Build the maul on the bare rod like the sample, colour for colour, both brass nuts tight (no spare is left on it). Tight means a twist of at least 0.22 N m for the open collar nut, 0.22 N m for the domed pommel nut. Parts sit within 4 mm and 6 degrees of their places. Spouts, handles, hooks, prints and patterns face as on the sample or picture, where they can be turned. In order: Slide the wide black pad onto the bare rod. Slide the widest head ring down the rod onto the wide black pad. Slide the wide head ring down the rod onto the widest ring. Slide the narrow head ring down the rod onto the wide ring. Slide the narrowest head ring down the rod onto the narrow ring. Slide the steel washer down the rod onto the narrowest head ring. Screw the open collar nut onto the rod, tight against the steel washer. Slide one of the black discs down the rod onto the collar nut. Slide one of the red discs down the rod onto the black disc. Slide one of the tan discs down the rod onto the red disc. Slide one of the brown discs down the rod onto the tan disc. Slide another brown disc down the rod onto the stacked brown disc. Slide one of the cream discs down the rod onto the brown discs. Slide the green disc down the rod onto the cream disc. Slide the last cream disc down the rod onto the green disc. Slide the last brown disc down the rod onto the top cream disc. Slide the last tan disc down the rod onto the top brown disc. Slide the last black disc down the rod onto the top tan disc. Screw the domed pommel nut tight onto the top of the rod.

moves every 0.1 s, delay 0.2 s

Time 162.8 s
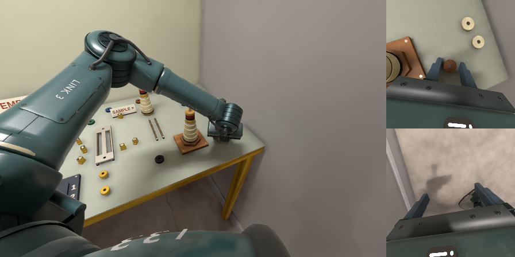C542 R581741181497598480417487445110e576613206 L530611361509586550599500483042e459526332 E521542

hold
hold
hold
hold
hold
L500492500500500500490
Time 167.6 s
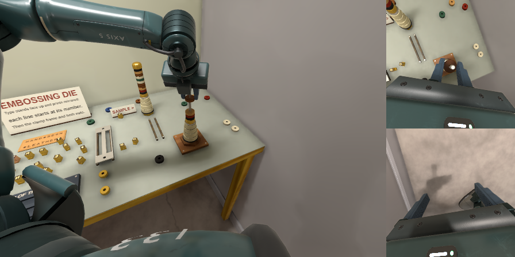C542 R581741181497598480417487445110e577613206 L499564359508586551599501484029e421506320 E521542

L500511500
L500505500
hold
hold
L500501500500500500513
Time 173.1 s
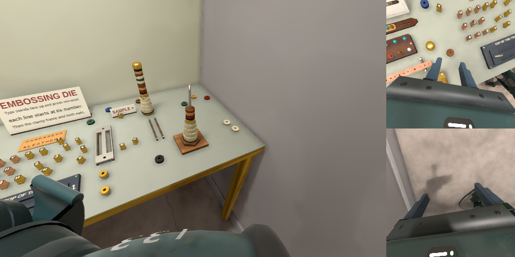C542 R581741181497598480417487445110e577613206 L317583275507586550599501485042e381560226 E521542

hold
hold
L494504504500502500500
L488509509500505500500
L484517517500509500500
L485524522500513501500
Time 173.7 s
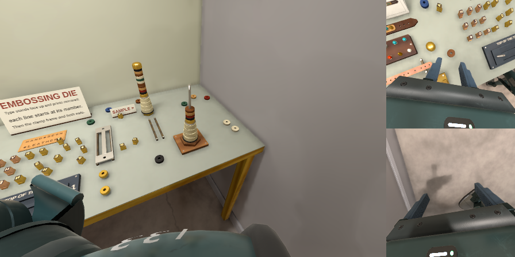C542 R581741181497598480417487445110e577613206 L315584276508586550599501483042e381560227 E521542

L498528523500515501500
L512528519499515500500
L520524513500513500500
L523517509500510500500
L517512503500505500500
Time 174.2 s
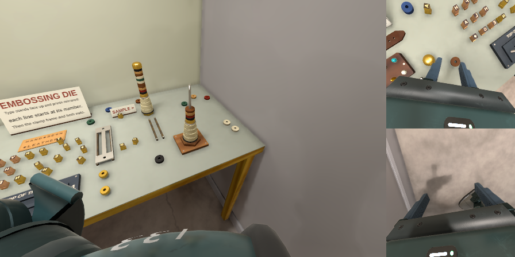C542 R581741181497598480417487445110e577613206 L314598287520587545591501459042e376557241 E521542

L508508501500502500500
hold
L500501500
hold
hold
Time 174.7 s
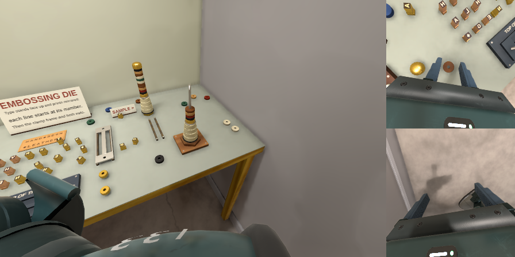C542 R581741181497598480417487445110e577613206 L320602289523587544588501452042e378563238 E521542

hold
L500507499
L500514497
L499515498
L499512499
L500507500
hold
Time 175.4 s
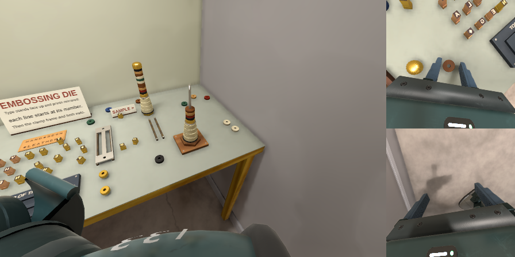C542 R581741181497598480417487445110e577613206 L320607288523587544588501452042e379565238 E521542

hold
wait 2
L500501500
L500502500
L500504500e501504503
L500504500
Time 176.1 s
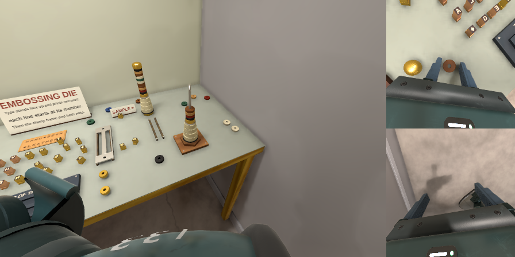C542 R581741181497598480417487445110e577613206 L320609288523587544588501452042e379565238 E521542

L500504501
L500504500
L500504500
L500505500
L500500500
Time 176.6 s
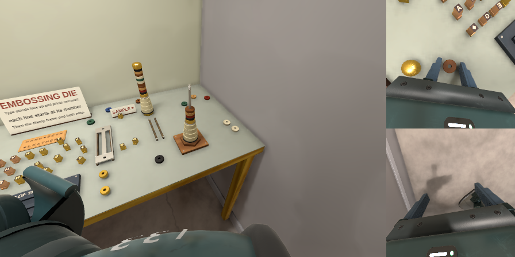C542 R581741181497598480417487445110e577613206 L320611288523587544588502452042e379567239 E521542

hold
hold
hold
hold
hold
L500499500
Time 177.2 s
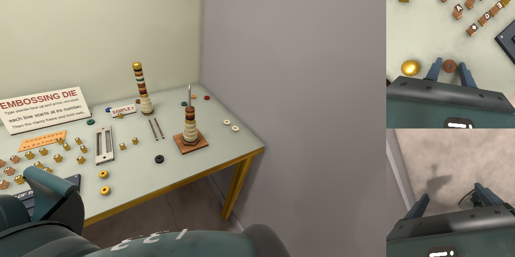C542 R581741181497598480417487445110e577613206 L320611288523587544588501452042e379567239 E521542

L500498500500500501481
hold
hold
hold
L500499500
L500492500
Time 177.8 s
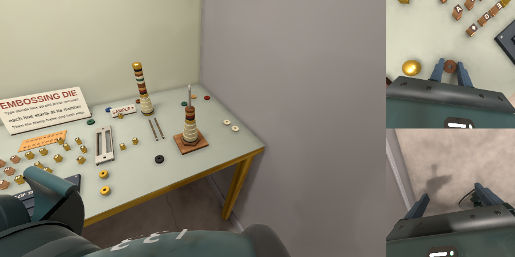C542 R581741181497598480417487445110e577613206 L320610288522587544588502452030e379567239 E521542

L500482501500501500490
L504472504
L510466509
L520468518
L530473526
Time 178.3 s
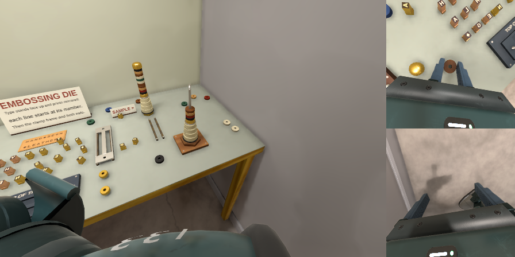C542 R581741181497598480417487445110e577613206 L321601289522587544587502451029e379564237 E521542

L535478530500499499500e504504491
L537480531e503504495
L538480530e502499494
L539480529e500494494
L540481528
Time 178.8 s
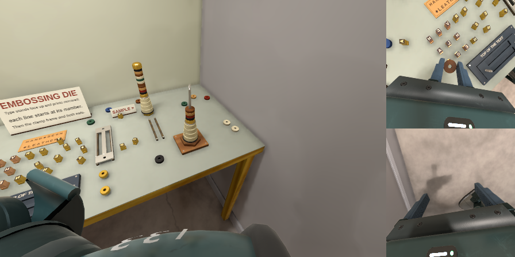C542 R581741181497598480417487445110e577613206 L339588304522587544588502453029e380566233 E521542

L541482528
L542482527
L542482526e497500510
Re503500501 L543482524e496501513
L544483523e495498513
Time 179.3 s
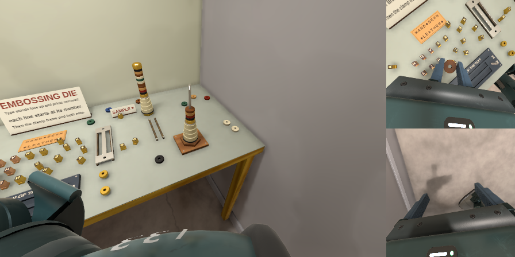C542 R581741181497598480417487445110e576613206 L361577319522587545588502453029e380563233 E521542

Re502500500 L545483523500498500500e495495514
L545484522500496500500e494493516
L545485520501496499500e494491518
Re499500500 L546486519500496499500e494491521
L547486518500496499500e494489525
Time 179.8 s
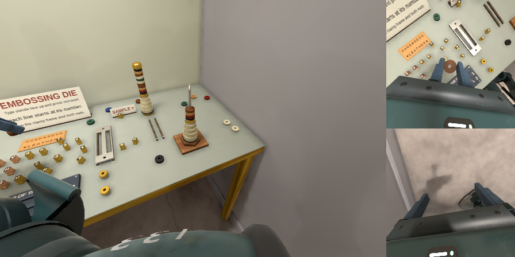C542 R581741181497598480417487445110e577613206 L386568331520587546590503456029e377561240 E521542

L547486517500496500500e494486528
L548486516500496500500e495484532
L548487515500496499500
L548488514500497499500
L549489513500497500500
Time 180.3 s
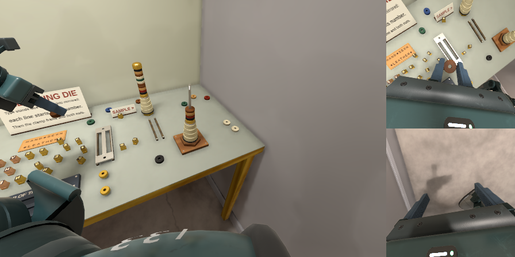C542 R581741181497598480417487445110e576613206 L412560340517586548593502463029e373554255 E521542

L550489512501496500500
L550489511501496499500
L550488511500496499500
L550489511500496500500
L550489511500496500500
